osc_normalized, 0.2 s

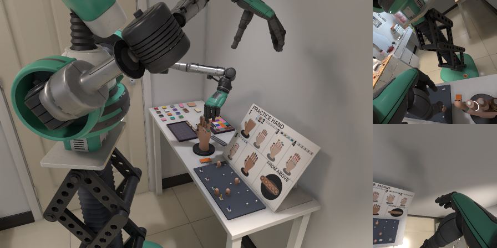R 491 14 630, 0 0 -100, 100 0 0, 96, tips 15 -12 123, 21 106 124, 4 106 125, -13 107 122, -28 104 102. L 397 357 220, -1 -1 -100, 64 77 -1, 13, tips 15 -27 124, 15 -67 125, 6 -43 74, -10 -40 66, -21 -39 59. Base. Camera 336 -772 792, -4 88 -47, 100 5 1

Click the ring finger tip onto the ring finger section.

[0.000, 0.000, 0.000, 0.000, 0.000, 0.000, -1.00, 0.000, 0.000, 0.000, 0.000, 0.000, 0.000, 0.000, 0.000, 0.000, 0.000, 0.000, 0.000, 0.000, 0.000, 0.000, 0.022, -0.199, -0.050, 0.002, 0.000, 0.400, 0.74, 0.000, 0.000, 0.000, 0.000, 0.000, 0.000, 0.000, 0.000, 0.000, 0.000, 0.000, 0.000, 0.000, 0.000, 0.000, 0.000, 0.000, 0.000]
